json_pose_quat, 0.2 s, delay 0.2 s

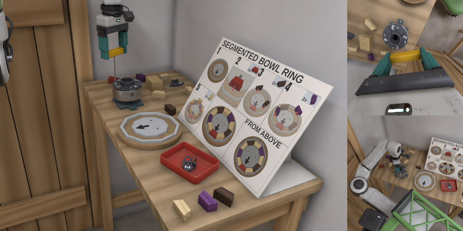R 713 -253 194, 0 0 -100, -75 66 0, 75. Base. Camera -337 -327 527, 87 -11 -48, -11 -99 4
{"arm": {"position": [0.713, -0.253, 0.194], "rotation": [0.001, -0.413, 0.911, 0.001], "gripper": 0.075}, "base": [0.000, 0.000, 0.000]}

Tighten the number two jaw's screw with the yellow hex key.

{"arm": {"position": [0.714, -0.253, 0.189], "rotation": [-0.002, -0.583, 0.813, -0.002], "gripper": 0.065}}
